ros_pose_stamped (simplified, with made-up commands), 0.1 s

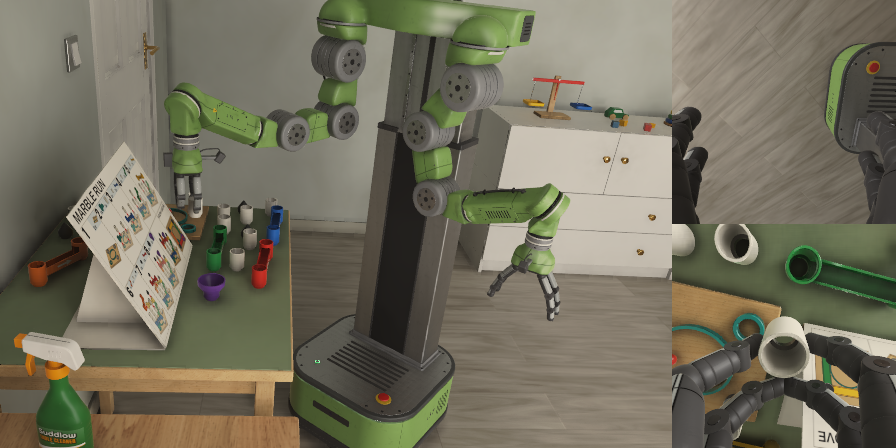R 528 -289 102, 0 1 -100, 55 84 1, 26, tips 19 -21 146, 18 22 146, -18 5 140, -18 -5 141. L 122 446 -21, 0 0 -100, 0 -100 0, 126, tips 18 74 147, 18 -74 147, -18 -74 147, -18 74 147. Base. Camera 1406 772 688, -75 -52 -41, -60 79 9
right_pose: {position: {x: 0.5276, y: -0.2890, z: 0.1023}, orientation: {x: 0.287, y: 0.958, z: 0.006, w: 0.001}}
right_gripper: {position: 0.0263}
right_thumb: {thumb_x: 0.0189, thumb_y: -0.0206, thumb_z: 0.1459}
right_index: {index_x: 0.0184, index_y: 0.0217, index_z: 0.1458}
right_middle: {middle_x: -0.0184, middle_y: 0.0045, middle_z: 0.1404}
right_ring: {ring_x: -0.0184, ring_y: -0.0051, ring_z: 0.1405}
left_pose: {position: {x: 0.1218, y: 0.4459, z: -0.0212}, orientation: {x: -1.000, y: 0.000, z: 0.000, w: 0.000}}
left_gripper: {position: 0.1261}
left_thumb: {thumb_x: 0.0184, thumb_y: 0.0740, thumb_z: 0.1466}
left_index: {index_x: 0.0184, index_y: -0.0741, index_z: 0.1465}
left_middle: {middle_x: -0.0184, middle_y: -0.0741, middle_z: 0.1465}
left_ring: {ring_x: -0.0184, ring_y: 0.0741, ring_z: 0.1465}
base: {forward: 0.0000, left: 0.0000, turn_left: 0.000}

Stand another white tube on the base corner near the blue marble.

right_pose: {position: {x: 0.5192, y: -0.3548, z: 0.0977}, orientation: {x: 0.287, y: 0.958, z: 0.002, w: -0.001}}
right_gripper: {position: 0.0118}
right_thumb: {thumb_x: 0.0188, thumb_y: 0.0125, thumb_z: 0.1283}
right_index: {index_x: 0.0184, index_y: -0.0234, index_z: 0.1189}
right_middle: {middle_x: -0.0184, middle_y: -0.0216, middle_z: 0.1225}
right_ring: {ring_x: -0.0184, ring_y: 0.0211, ring_z: 0.1225}
left_pose: {position: {x: 0.1218, y: 0.4460, z: -0.0213}, orientation: {x: -1.000, y: 0.000, z: 0.000, w: 0.001}}
